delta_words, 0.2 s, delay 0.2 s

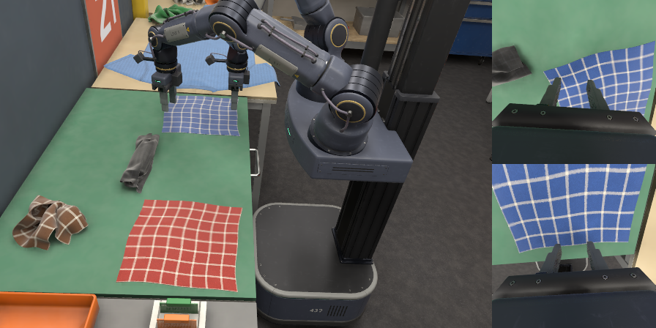R 8 651 1179, 0 100 0, -1 0 100, 45. L -202 632 1108, 2 100 4, 31 -4 95, 45. Base. Camera 1443, 5 61 79, 100 -7 0

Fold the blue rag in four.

R down 7 L left 8 down 10 away 52 tipnear 2 ccw 16 B500500500
